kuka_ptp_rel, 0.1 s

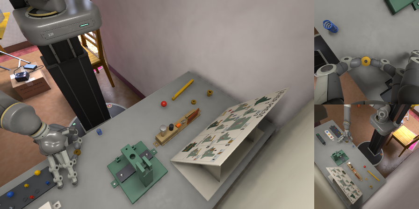R joints 61 67 22 119 4 0 -23, 427 -169 6, 22 27 -94, 84 -54 4, 22, tips 0 -26 157, 30 122 160, 0 20 160, -30 124 157. Torso joints 913. Camera 860 -82 667, -51 39 -76, 61 79 0

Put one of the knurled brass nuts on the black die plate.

PTP_REL {A1 0.05, A2 -0.64, A3 0.12, A4 0.44, A5 0.04, A6 0.19, A7 0.07}
GRIP(6.7)
SET_index({index_x 0.0, index_y -3.0, index_z 2.6})
SET_ring({ring_x 0.0, ring_y -1.6, ring_z 1.6})
